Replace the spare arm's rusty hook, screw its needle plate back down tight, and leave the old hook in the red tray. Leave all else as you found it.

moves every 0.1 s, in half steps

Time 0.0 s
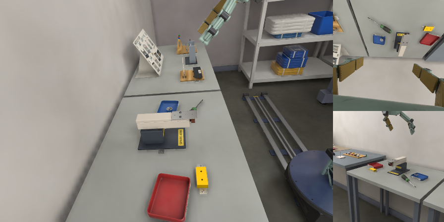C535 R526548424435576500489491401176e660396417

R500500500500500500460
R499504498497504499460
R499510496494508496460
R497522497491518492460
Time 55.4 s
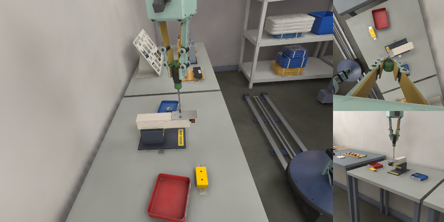C535 R501564392500600501421500561030e608431401

R500500494500580500500
R501500496498582501500
R501498496498582501500
R500498494500582500500
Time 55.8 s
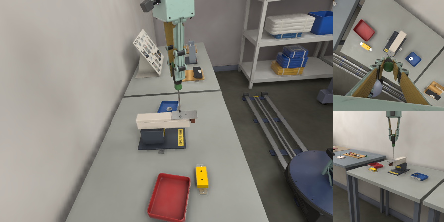C535 R501564391500600500470500595030e608431401

R500500494500582500500
R500500494500582500500
R500500494500580500500
R500500494500580500500
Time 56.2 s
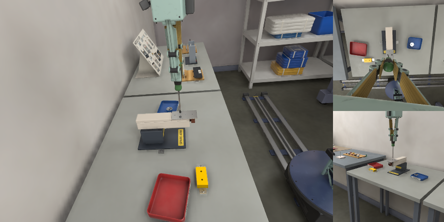C535 R501564389500600500530500595030e608431400

R500500494500580500500
R500498494500582500500
R499500496500582500500
R500504500500582500500
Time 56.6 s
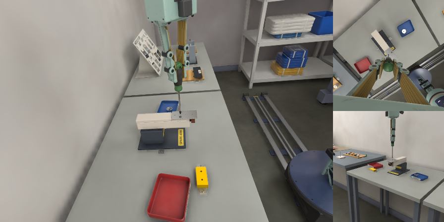C535 R501564388500600500580500560030e608431399

R500504500500582500500
R500504500499582503500
R500504500501580502500
R500502500500576500500
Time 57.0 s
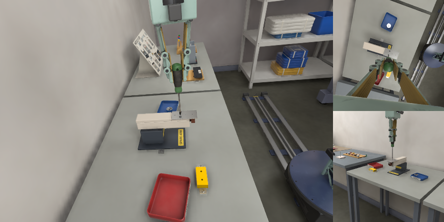C535 R501565388500600500600500504030e608431399

R499502498500548500500
hold
hold
R501498502500500500500
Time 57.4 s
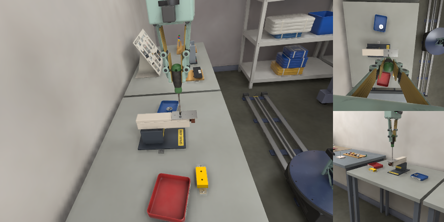C535 R501565388500600500598500483030e608431399

hold
R500502500
R499512496
R497520497499494498500
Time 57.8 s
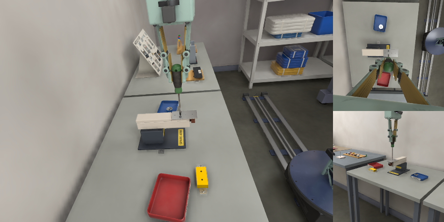C535 R501566388500600500598500482030e608432399

R499514498499466498500
R501506497498436501500
R504506499498420501500
R502506499497416499500
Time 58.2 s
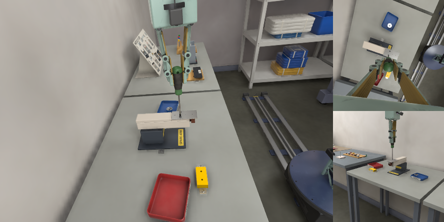C535 R501567388500600501599500514030e607432399

R503506501497418499500
R504506501497420499500
R504506501497418499500
R503506501499418496500
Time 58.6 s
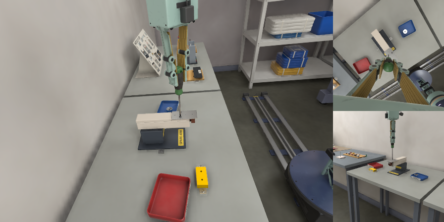C535 R501567388499600500568500574030e608431399

R503506501499420496500
R503506501499420498500
R503506501499418498500
R501506502501418496500
